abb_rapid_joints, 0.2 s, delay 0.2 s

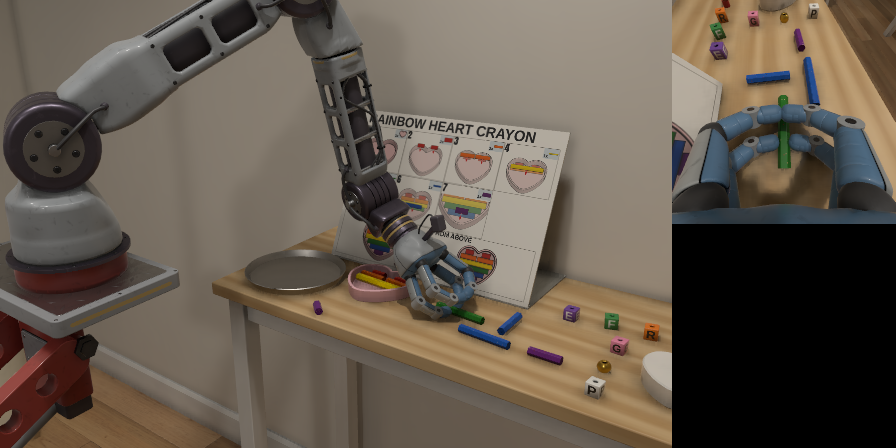R joints 28 56 111 79 -48 73, 694 -429 16, -8 -78 -62, -99 11 0, 0, tips 18 -8 130, 18 5 130, -18 13 130, -18 -14 130. Torso joints 426. Base. Camera -235 -923 535, 73 59 -33, 62 -78 -3
MoveAbsJ [27.9,56.1,110.7,79.0,-48.0,73.4], vmax, fine, tool0;
g_MoveTo 0.0;
Set_thumb [18.4,-8.4,130.0];
Set_index [18.4,4.6,130.1];
Set_middle [-18.4,12.5,130.0];
Set_ring [-18.4,-13.6,130.0];
Set_torso [426.4];
Set_base [0.0,0.0,0.0];

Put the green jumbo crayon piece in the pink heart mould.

MoveAbsJ [27.8,53.2,111.9,80.5,-47.7,71.1], vmax, fine, tool0;
Set_thumb [18.4,-6.1,129.6];
Set_index [18.4,1.8,128.4];
Set_middle [-18.4,9.4,128.6];
Set_ring [-18.4,-10.4,128.6];
Set_base [0.0,-0.2,0.0];
